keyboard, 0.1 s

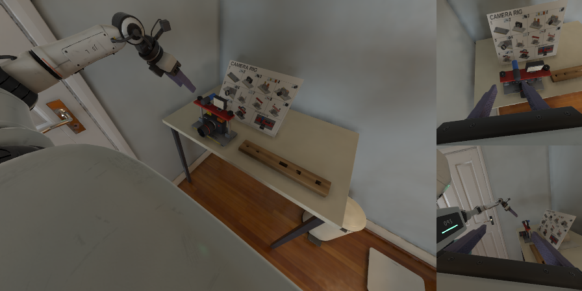R 355 168 106, -77 7 63, 61 34 71, 128. L -136 289 601, 39 81 44, 75 0 -66, 70. Base. Head 38 48. Camera 1363, 0 74 67, 100 0 0

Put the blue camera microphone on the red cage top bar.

esc
